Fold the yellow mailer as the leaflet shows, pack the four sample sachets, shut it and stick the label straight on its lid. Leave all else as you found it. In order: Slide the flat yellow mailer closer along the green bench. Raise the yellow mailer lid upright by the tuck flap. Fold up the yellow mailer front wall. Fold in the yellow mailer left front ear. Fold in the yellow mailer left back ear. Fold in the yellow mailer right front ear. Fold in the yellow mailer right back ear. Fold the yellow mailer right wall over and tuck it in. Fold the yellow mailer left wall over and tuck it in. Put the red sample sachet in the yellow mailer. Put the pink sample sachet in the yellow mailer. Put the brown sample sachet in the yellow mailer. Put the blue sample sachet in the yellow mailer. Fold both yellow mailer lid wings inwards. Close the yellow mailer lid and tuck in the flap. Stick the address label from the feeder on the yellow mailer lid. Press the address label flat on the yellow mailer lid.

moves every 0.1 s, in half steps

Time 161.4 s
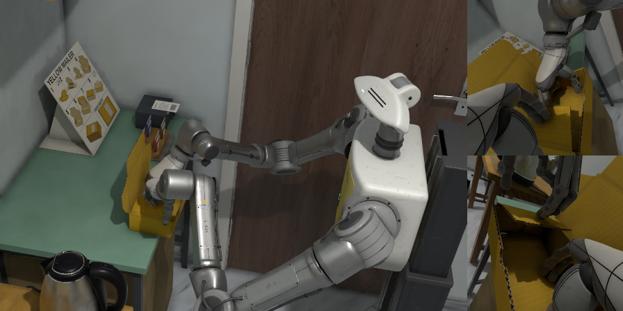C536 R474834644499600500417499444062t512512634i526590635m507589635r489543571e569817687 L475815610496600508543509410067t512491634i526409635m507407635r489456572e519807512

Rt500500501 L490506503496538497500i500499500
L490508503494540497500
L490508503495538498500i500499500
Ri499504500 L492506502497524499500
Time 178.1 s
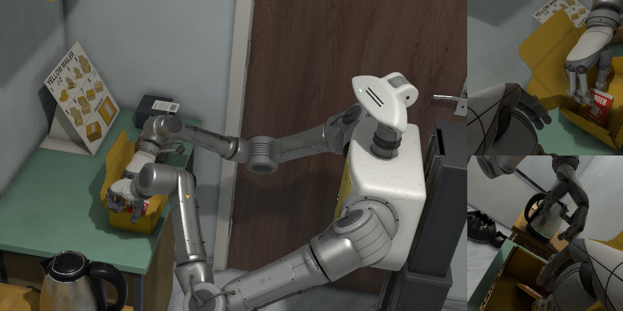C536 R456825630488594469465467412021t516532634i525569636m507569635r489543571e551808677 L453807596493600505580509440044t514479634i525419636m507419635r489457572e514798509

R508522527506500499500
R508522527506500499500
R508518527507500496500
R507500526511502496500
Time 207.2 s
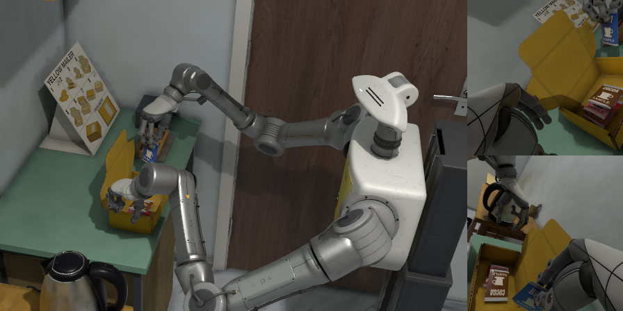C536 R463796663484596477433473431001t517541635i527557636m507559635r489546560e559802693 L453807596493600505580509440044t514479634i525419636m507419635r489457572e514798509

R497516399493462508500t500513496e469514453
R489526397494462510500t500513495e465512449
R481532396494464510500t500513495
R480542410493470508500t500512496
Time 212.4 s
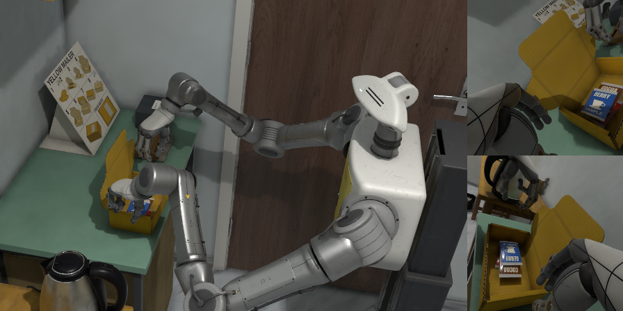C536 R464806664496600494424493436020t516532634i526569636m507569635r489544571e559803693 L453807596493600505580509440044t514479634i525419636m507419635r489457572e514798508

R509498534489536497500 L502500508506488494500
R507498528487534498500 L502502517510478490500
R507500526485534497500 L503502521512472489500
R508500523485534497500 L501502522514470488500
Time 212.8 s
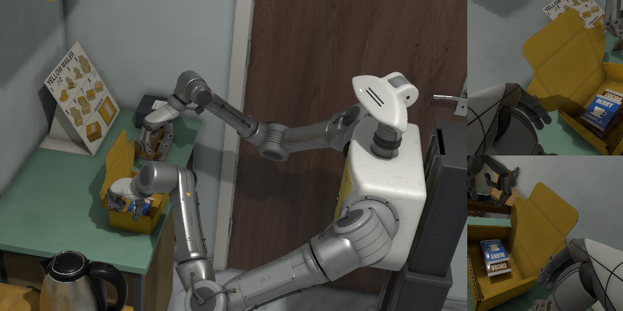C536 R466806671496599486410490458020t516532634i526569636m507569635r489544571e563806693 L453807598497600509586507449044t514479634i525419636m507419635r489457572e515800513

R509502520482534496500 L501502522514470488500
R507500517482534496500 L503502521514470488500
R507502517482534496500e510526481 L503502521514470488500
R507502517483534498500 L503502521514470488500
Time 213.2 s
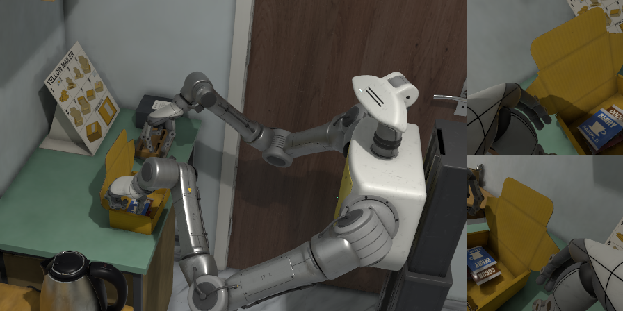C536 R467807676493596473402489486020t516532634i526569636m507569635r489544571e566811691 L453808604504598521596502472044t514479634i525419636m507419635r489457572e517803521

R509502516483534498500 L503502521511470487500
R509502516483534498500 L503504521512470489500
R507502517483534498500 L503518519510474490500e505504518
R506502515483530498500 L503534514510478492500e502502499
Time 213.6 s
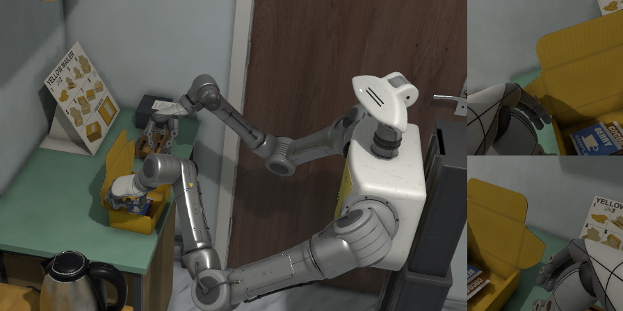C536 R468807679487592463401490511020t516532634i526569636m507569635r489544571e569816687 L454810609507595530600495492044t514479634i525419636m507419635r489457572e518805527

R505500509490520499500 L502526508506486494500e499500494
L501510502
hold
hold
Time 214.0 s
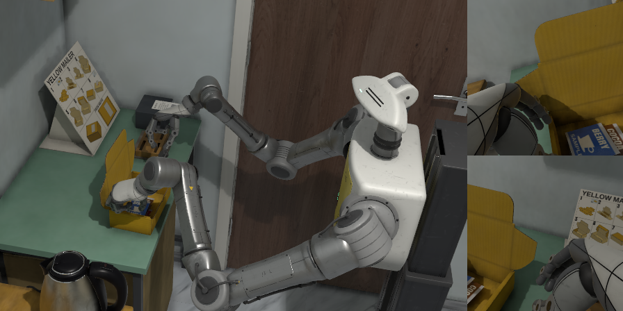C536 R468808681484590461402491521020t516532634i526569636m507569635r489544571e570818686 L454813611508594533600492498044t514479634i525419636m507419635r489457572e518805526

R503496496500500500500
hold
L503498496
R502498499 L503496496
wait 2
L501498497
hold
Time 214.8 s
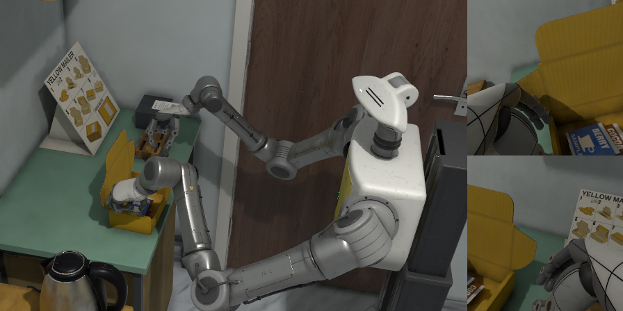C536 R468808681484590460403492521020t516532634i526569636m507569635r489544571e570818686 L454813611508594533600492498044t514479634i525419636m507419635r489457572e518805526

R487498498t499496500i500503500m500503500 L501506497
R463500500t499493500i500507500m500507500 L502518499
R446502498t498490500i500509500m500510500 L502526499
R441504496t498490500i500510500m500511500 L502524499
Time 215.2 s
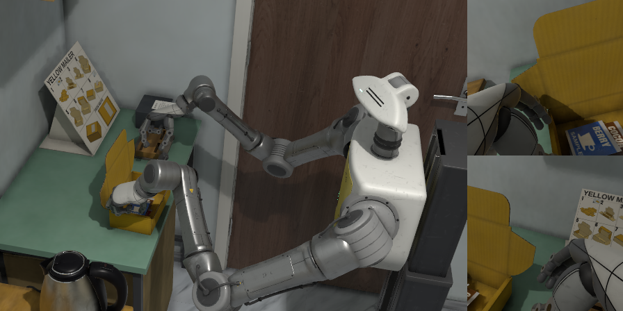C536 R462808681484590460402492520034t514526634i526576636m507576635r489544571e566816685 L454816611508594533600493498044t514479634i525419636m507419635r489457572e519807526

R454502482t498489500i500511500m500511500 L503520496
R473498460t498489500i500511500m500511500 L504516498
R492496456t499491500i500509500m500508500 L504520498
R498498471 L504526498i500499500
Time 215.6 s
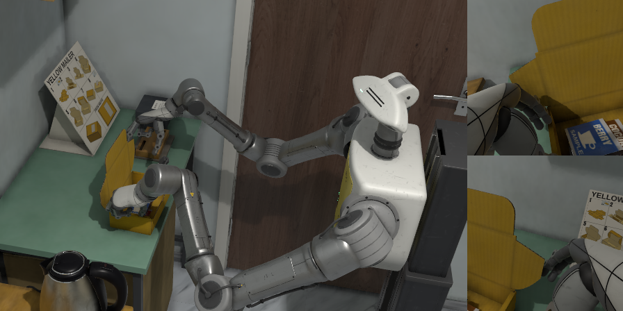C536 R455808675484590460402492520060t512513634i526589636m507589635r489544571e561814682 L454818611506594534600494498044t514479634i526419635m507419635r489457572e520808526

R507498492 L502530499
R519498494 L502530499
R529498491
R531498485501500502500
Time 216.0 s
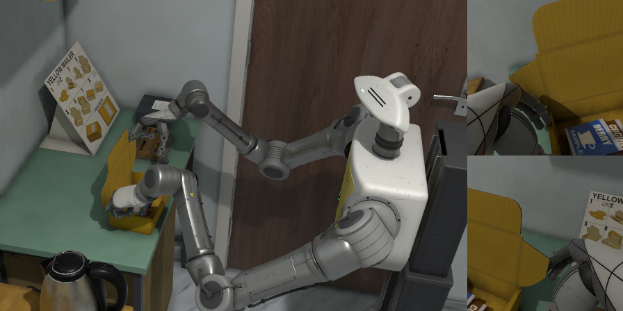C536 R459808673483590461403491521065t512511634i526592636m507591635r489544571e563816681 L454818611507594534600493498044t514480634i526419635m507419635r489457572e520808526

R530496479500500504500
R531498474500498509500 Li499499501
R526500465503498514500i500497500
R521504456503498519500i500496499
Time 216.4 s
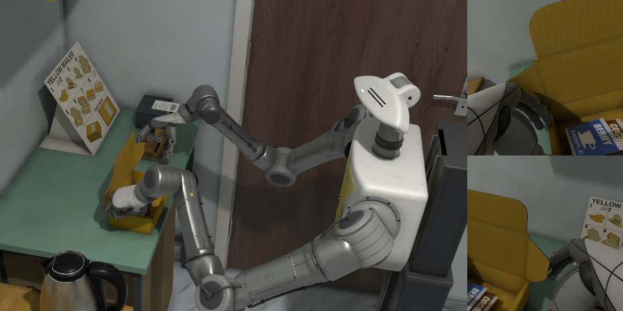C536 R465808668477590462403484521066t512511634i525594636m507591635r489544571e569822679 L453818610507594534600494498044t514480634i526420635m507419635r489457572e520808525

R511506450504502520500i501495499 Li499498501
R499508448504508520500
R488508449504512520500
R482508451506516519500
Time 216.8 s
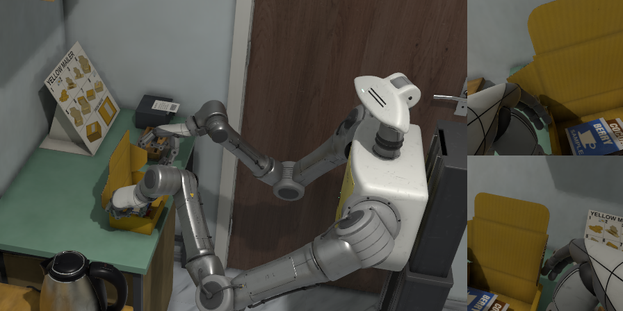C536 R465809659463586466408470525063t512510634i525589635m507591635r489544571e574829670 L454818610507594534600494498044t514480634i526420635m507419635r489457572e520808525

R475508454505518518500i502500501
R468508458507518517500
R461510467507514517500i502501501e499508464 Li499497501
R456512474508510518500i501502500e502502492
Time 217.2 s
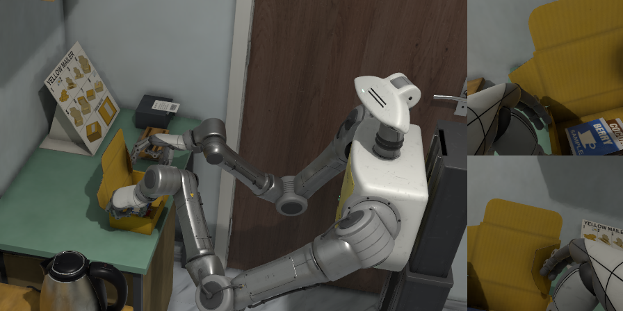C536 R460809653450583474415459534063t512510634i526588635m507591635r489544571e575833659 L454818610507594534600494498044t514480634i526419635m507419635r489457572e520808525

R456518486508506518500i501503500e501498511
R457522492506502515500i500504500e498498508
R464518497504500511500e496496502
Ri500504500m500501500e496498497
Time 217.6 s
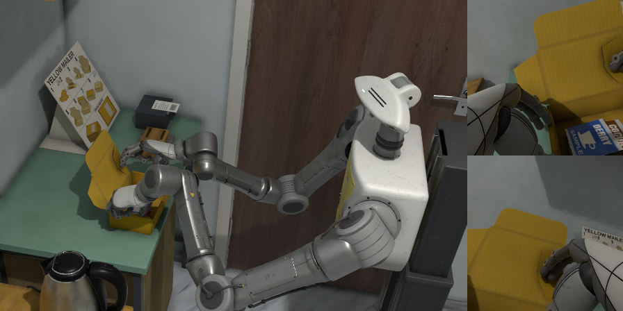C536 R450813650440577481422448534063t512510634i526589635m507590635r489544571e575833660 L454818611506594534600494498044t514480634i526419635m507419635r489457572e520808526

R505498502498500496500
R533486507495498487500
R550478516491492480500 Li498496502
R555478525492488477500i499502500
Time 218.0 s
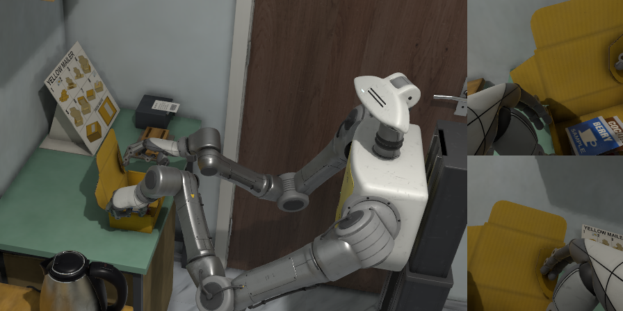C536 R456811651445580477418454534065t512510634i526592635m507591635r489544571e576832664 L453819610505594535600495498044t514480634i526420635m507419635r489457572e521808525

R548480537494484476500 Li498495502
R539486549493480474500
R526490556493478474500i500499500 Li498494501
R515492556494482476500i500498500
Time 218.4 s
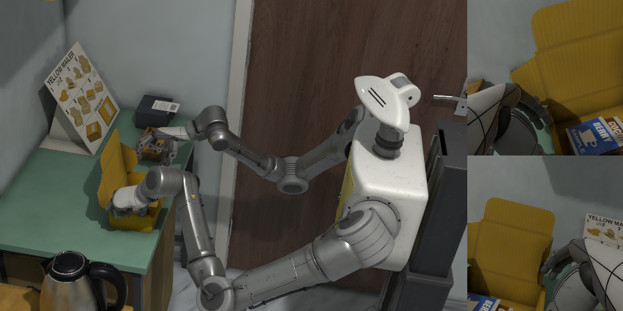C536 R465809660462586467408470525066t512510634i525593635m507591635r489544571e577826679 L454819610505594535600496498044t514480634i526420636m507419635r489457572e521809525

R503494539494492473500 L503508496496502493500i498494500
R493498513497506470500 L500472491497502495500i498493500
R486500492500516468500 L493448472502506499500
R488498482503518469500 L487442439509516509500i501501500
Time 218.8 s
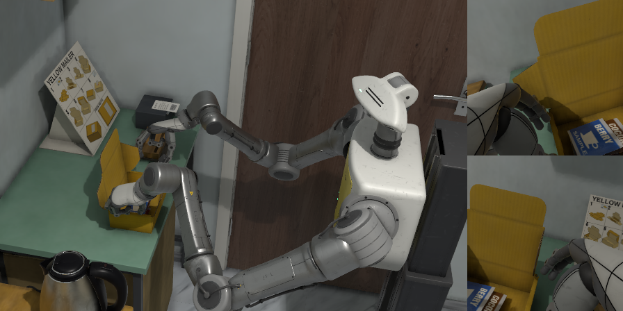C536 R464809665478591464404487526065t512510634i525591635m507591635r489544571e569819685 L453816610506594534600495496047t514480634i524415636m507419635r489457572e519807524

R492506482502516471500 L484458413513522516500i501504500e506502408
R491526484502514474500 L479470404515524519500i501505500e514506396
R492532490501512481500 L482480426513520516500
R497520495501506490500 L489492460
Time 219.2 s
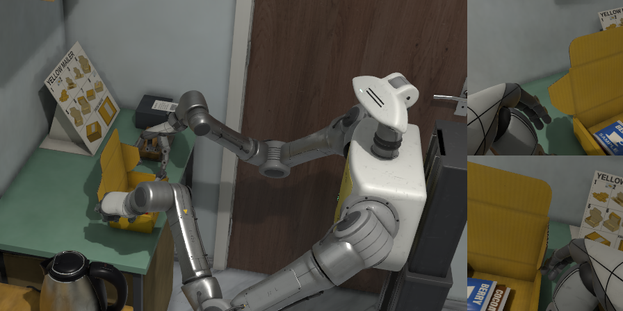C536 R462813661493594466407506537065t512510634i525591635m507591635r489544571e562815682 L448807592501591542598508481045t514480634i525419636m507419635r489457572e521808505

hold
hold
hold
hold
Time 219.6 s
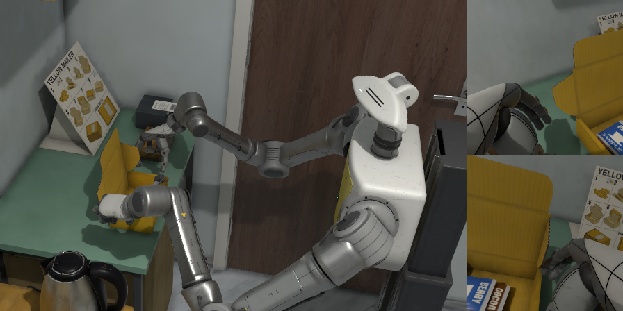C536 R463814661494594467408507538065t512510634i525591635m507591635r489544571e561815681 L448807591501590543597508479044t514480634i525419636m507419635r489457572e522808504

hold
R499500498 L502500499
hold
hold
hold
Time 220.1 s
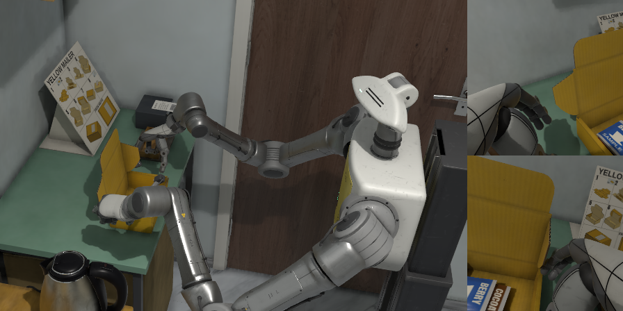C536 R462814661494594467408507538065t512510634i525591635m507591635r489544571e561815681 L448807591501590543598508480044t514480634i525419636m507419635r489457572e522808504

R490508503500492500500t500503500i500497500m500496500 L489502506500492500500t500503500i500497500m500497500
R479516507500486500500t501506500i500493500m500495500 L475506514500486500500t499506500i500494500m500493500
R482514508t501509500i500495500m500495500 L457508521t499509500i500491500m500491500
Rt501504500i500495500m500495500 L450510525m500493500
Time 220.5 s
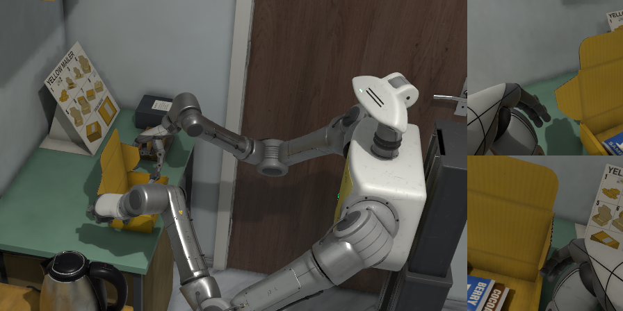C536 R459817662497594466406508532054t513516634i525586635m507587635r489544571e560814682 L443809594499590543599508485056t513485634i525413636m507413636r489457572e520807509

Rt501503500i500495500m500495500 L468504538501498502500
Ri500499500m500499500 L495500549
Rt500506499i500497499m500498499r500500499 L508496539
R502498499t500501500i500499500m500499500r500500501
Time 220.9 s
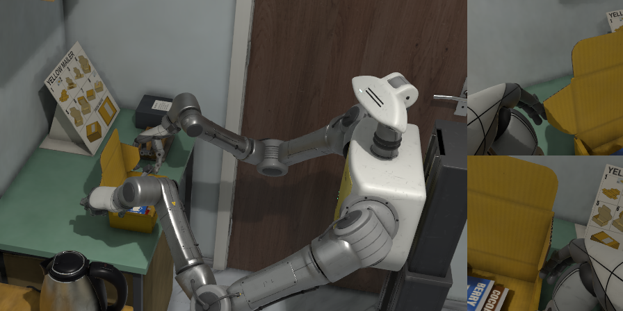C536 R459817662496594466406507532047t513520634i525582635m507583635r489544571e560814682 L439809602499590543599508486063t512489634i525410636m507409636r489457572e518805516

R501506497t500502500i500498500m500498500r500499500
R501512497500498500500t500505499i500496500m500496499r500500498
R502516499t500499500i501500500m500499500r499500500
R502518499t500498500i500501500r500500501
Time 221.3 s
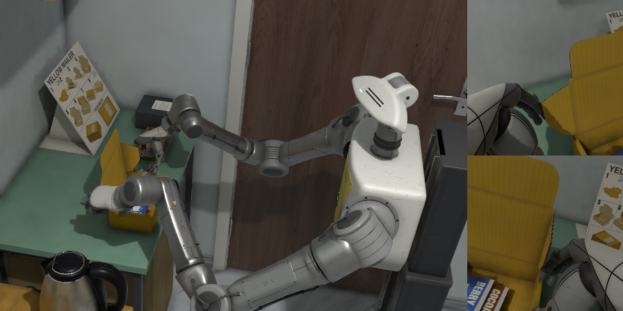C536 R459818663496594466405507531040t514523633i526580635m507579634r489543570e561814682 L439809602498590543599509486063t512489634i525410636m507409636r489457572e518805516

R504524498m500502501
R503528496i499502501 L504500498
R503530496i499503501 L513500499
L525496500
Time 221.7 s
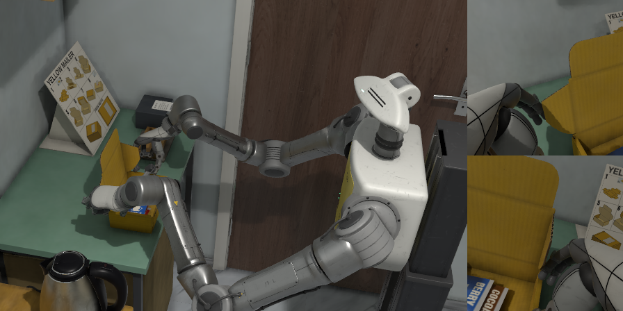C536 R459818662495594466405506531043t514521633i526579635m507581635r489543571e561815682 L441809602498590543599509486063t512489634i525410636m507409636r489457572e519806516

R504530498t500499501 L532496500
Ri499504502 L536494503499500503500
L536496512499500507500i501500499
Ri499505502 L538498520502502512500i501501499
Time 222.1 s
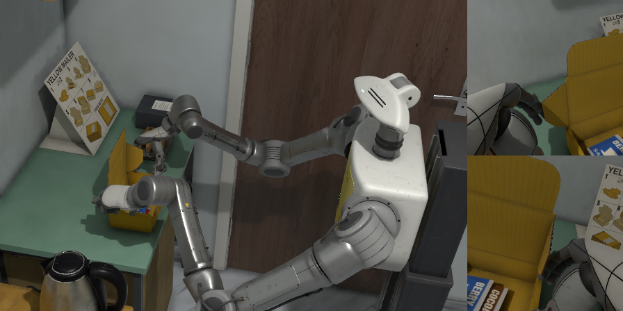C536 R459818663495594466405506531043t514521634i526579635m507581635r489543571e561814682 L447808602496590543599510487065t512489634i525407636m507409636r489457572e521809515

Rt500499501i499506501 L535500531502502517500i501503500
Ri499507501 L530502538502500520500i501504500
L522506545503496521500i501504500
Rt500498501i499507501 L514508550503490521500i501503500e521522534
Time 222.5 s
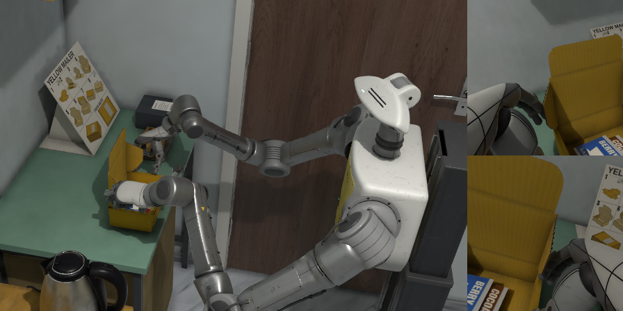C536 R459818663495594466405506531043t514521634i526579635m507581635r489543571e561814682 L453808609483588545596525488064t512489634i525409635m507409636r489457572e526815518

L504510553503486521500e517516543
Rt499497501i499508501 L497508552502484520500e506504540
Rt499497500 L489510550501482518500e493490533
Ri499508501 L479510546501484518500i502499500e481478529
